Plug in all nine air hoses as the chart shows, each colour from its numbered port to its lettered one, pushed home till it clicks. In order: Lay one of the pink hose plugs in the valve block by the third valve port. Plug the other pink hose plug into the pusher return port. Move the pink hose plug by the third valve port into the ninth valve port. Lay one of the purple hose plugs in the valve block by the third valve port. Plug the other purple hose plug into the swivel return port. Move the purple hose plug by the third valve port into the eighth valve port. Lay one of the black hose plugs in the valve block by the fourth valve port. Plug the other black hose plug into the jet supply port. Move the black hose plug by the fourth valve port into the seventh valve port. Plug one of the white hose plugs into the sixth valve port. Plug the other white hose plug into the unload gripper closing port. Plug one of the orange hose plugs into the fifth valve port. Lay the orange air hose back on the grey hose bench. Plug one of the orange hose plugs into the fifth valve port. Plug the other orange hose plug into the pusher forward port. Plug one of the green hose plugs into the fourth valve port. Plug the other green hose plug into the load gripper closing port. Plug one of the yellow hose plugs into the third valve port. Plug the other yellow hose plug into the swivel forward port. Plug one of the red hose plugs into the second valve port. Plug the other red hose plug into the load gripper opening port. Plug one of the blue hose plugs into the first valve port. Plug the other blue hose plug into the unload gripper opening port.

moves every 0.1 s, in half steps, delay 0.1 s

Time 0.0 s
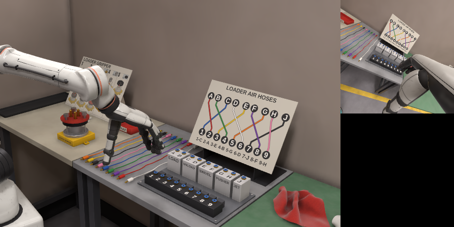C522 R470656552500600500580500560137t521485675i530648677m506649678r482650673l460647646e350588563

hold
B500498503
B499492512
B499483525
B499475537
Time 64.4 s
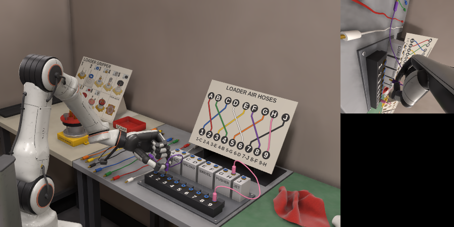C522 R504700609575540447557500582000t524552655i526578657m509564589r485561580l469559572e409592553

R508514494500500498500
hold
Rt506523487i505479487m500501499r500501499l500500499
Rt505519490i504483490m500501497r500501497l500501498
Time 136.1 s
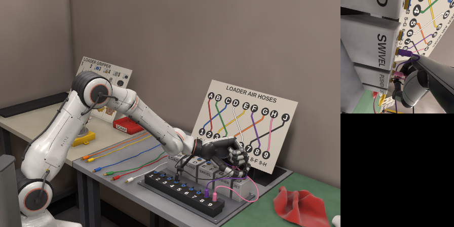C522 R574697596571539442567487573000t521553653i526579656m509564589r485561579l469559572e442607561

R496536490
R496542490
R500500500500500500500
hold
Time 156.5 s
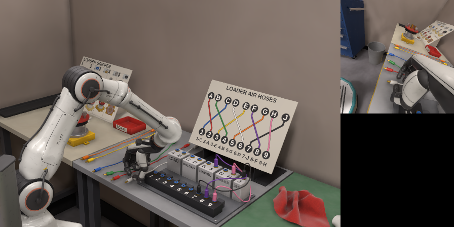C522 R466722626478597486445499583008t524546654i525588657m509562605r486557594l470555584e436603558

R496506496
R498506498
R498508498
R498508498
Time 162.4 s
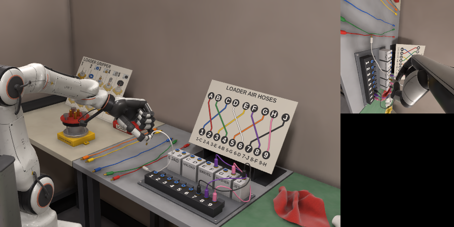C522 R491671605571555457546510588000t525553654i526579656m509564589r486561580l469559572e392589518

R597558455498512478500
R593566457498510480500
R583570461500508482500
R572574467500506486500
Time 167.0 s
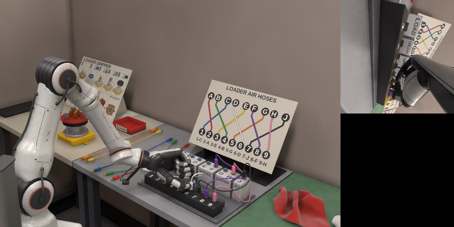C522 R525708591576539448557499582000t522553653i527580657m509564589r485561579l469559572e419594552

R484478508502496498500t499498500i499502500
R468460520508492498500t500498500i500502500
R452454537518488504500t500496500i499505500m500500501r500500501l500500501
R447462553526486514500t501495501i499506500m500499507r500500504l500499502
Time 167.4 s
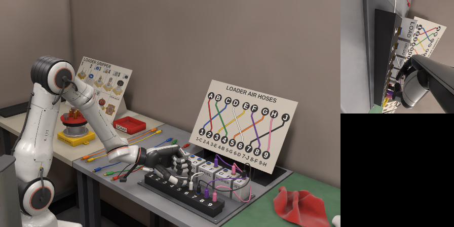C522 R520702594578541453554495584001t521551654i526582657m509564589r485561579l469559572e412591546

R445472563532486524500t502496501m500497510r500499506l501497507
R447486565532486530500m500498511r501495507l502496506
R451490565532488534500t502499500m500500508r500497508l501498507
R455492563532490536500r500500505l501499505
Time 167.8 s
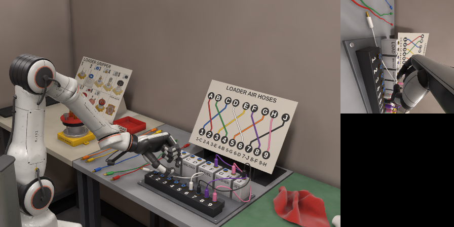C522 R508699609573563472547484587007t523546655i525588657m509561601r486557587l470556579e403588536

R457492563532490538500m500501503r500501505l500501504
R457494561533490540500m500500502r500500503l501500503
R459496559531492542500
R461498561527494544500r500499501
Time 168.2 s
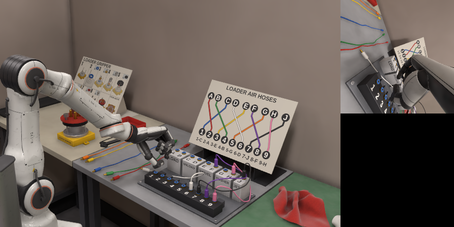C522 R498699623554584494546477586008t524546654i525588657m509561604r486558593l470556584e401588532

R461504563523494546500
R461510563523492544500
R469520552517494540500
R478530538508498534500
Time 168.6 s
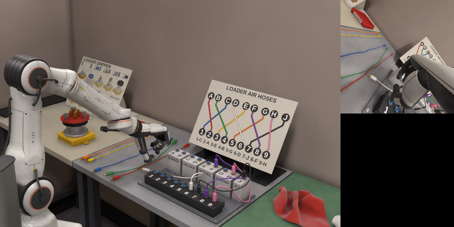C522 R488703637524597510550479584008t524546654i525588657m509561605r486557594l470555585e406589537

R484538530504498532500
R488552522502500532500
R494560516500502528500
R498556508496502518500
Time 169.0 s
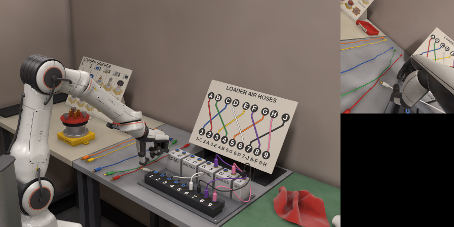C522 R483714644501599512553490584008t524546654i525588657m509561605r486557594l470555585e415592547

R500540504496500508500
R500520500
hold
hold
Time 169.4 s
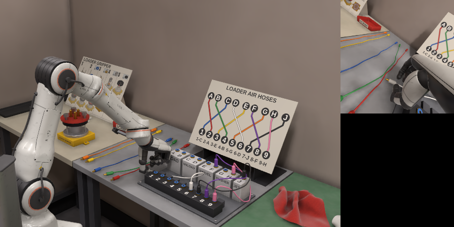C522 R483721644494599509554495584008t524546654i525588657m509561605r486557594l470555585e419594551

hold
R498500500
R496502502496504498500
R492504502492508498500
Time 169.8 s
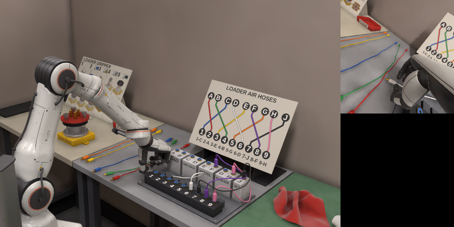C522 R483721644495599509554495584008t524546654i525588657m509561605r486557594l470555585e418594551

R490502504492508496500
R490502504494508496500
R492504504494506496500
R494504504494506496500
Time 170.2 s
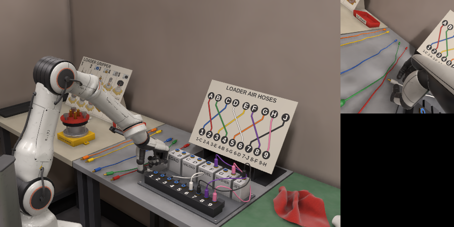C522 R481722645497600504559498581008t524546654i525588657m509561605r486557594l470555585e417593552

hold
hold
hold
hold
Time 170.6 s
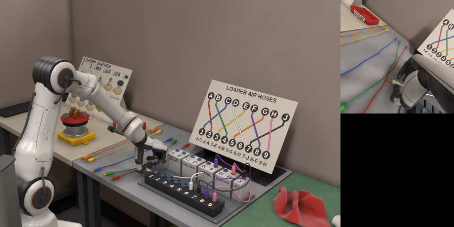C522 R481723646499600503561499579008t524546654i525588657m509561605r486557594l470555585e416594553

Rt500503500i500497499
Rt500505500i501494500
hold
Rt500503500i500495500
Rt500502500i500495500
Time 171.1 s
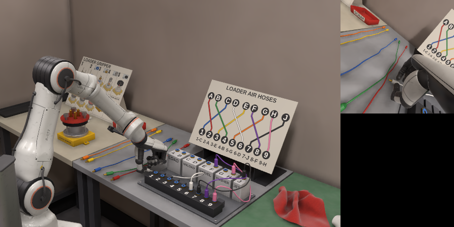C522 R481723646499600502561499579001t524550654i526583657m509561605r486557594l470555585e416594553

Rt500502500i500495500
Rt500503500i501494500
Rt501503498i501495497r500500499
Rt502514493i503486491m500501497r500501496l500501497
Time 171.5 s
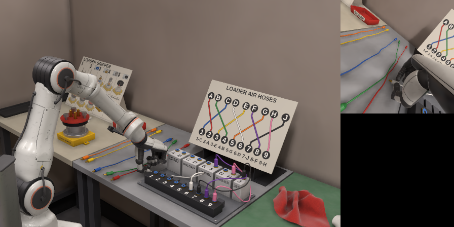C522 R481723646499600502561499579000t524551655i526579658m509561605r486557594l470555585e416594553

Rt504523487i505478485m500500495r500500496l501500496
Rt504526485i505477484r500500496l501501496
Rt504528484i505475484m500500495r500500496l501501496
R498498498m500500496r500500496
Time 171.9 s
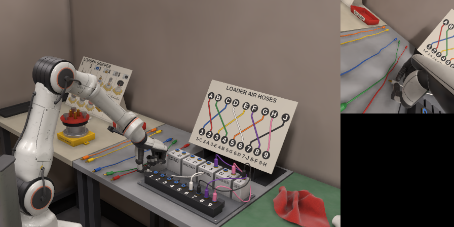C522 R481723646499600502561499579000t524551655i526579657m509561600r486557589l470556580e416594552

Rt504522487i504481488m500500496r500501496l500501497
Rt503521489m500500496r500501496l500501497
R494498502m500500496r499501496l500501497
R492498502t504522488i504481488m500500496r499501496l500501497
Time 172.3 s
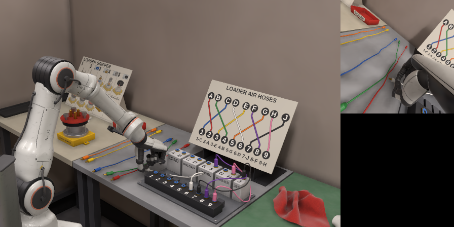C522 R481723646499600503561499579000t524558652i527572653m510562594r486558584l470558576e416593552

Ri504480488m500501496l500501497
Rr500502498l500501498
Rt504521488i504481488m500502498r500502498l500501498
Rt503518489i503484490m500501498r500501498l500501498
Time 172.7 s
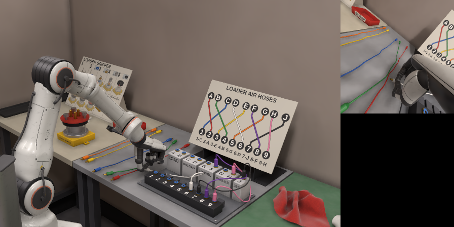C522 R480722646499600503561499580000t524558653i527572654m510563589r486560580l469559572e416593552

Rt502511493i502492494m500499502r500499501l500499501
Rt501496499i500507500m499499506r500498506l501498505
Rt500486502i499518503m499499514r500498512l501498508
Rt499485503i497518504m499499513l500498506
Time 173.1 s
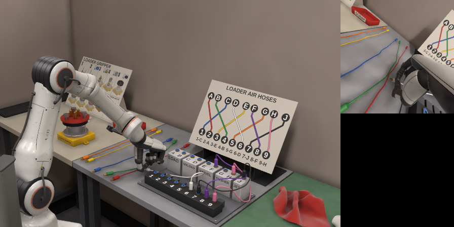C522 R480723646499600503561499580000t525553653i528579654m509562596r486558586l469558577e416593552

Rt499490502m500500509l500499503
R500500498r500500503l500500502
Ri498500500r500500503l501500502
Rt500501500i499498500l501500502
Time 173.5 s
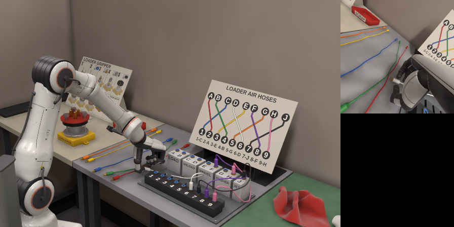C522 R480723646499600503561499580012t524543655i525591657m509562605r486557593l469557581e416593552

Ri500498499l501500502
R500496498i500498499l500500502
R500494498t501501500l500499502
R500490498
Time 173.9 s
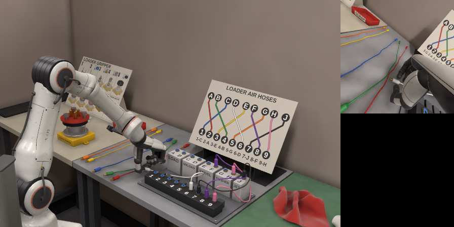C522 R480722646499600503561499580010t524544655i525589656m509562605r486557594l469556584e416593552

R500482498502500500500l501499501
R500484498t500501500
hold
hold
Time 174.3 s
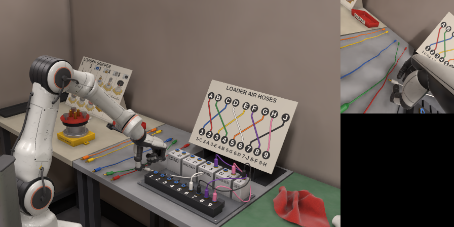C522 R480720646499600503561498580009t524545655i525589656m509562605r486557594l470555584e415593551

hold
R500502500502500504500
R500506500506502508500
R502508500510504510500
R502508502512504510500
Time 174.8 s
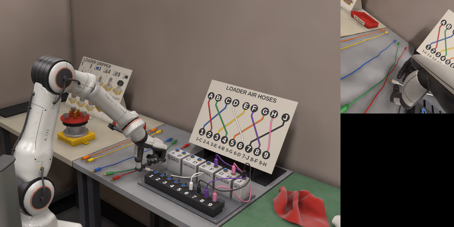C522 R480721646494600507562498579009t524545655i525589656m509562605r486557594l470555584e416593551

R504508502510504510500
R504508502512504512500
R504506502512504510500
R504506500508504506500
